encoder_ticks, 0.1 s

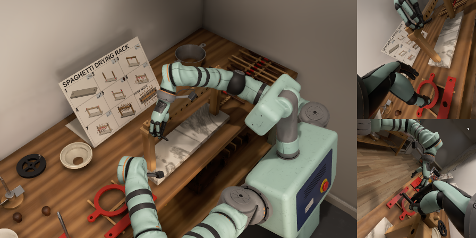R joints 109 19 -45 72 130 -94 11, 471 163 264, -8 9 -99, -10 99 10, 3, tips 12 33 104, 18 50 107, 3 49 106. L joints 107 118 -78 127 129 -66 22, 438 328 205, 0 0 -100, -86 50 0, 56, tips 12 -5 104, 18 -74 105, 4 -74 106. Torso joints 144. Base. Camera -151 799 1250, 45 -53 -72, -76 -65 1
3287,2262,1541,2862,3522,975,2174,3,12,33,104,18,50,107,3,49,106,3270,3392,1164,3494,3515,1294,2298,56,12,-5,104,18,-74,105,4,-74,106,144,0,0,2048

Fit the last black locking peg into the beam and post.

3290,2257,1543,2840,3524,970,2161,0,12,42,101,18,47,106,3,44,104,3270,3392,1164,3494,3515,1294,2297,56,12,-5,104,18,-74,105,3,-74,105,144,0,0,2048
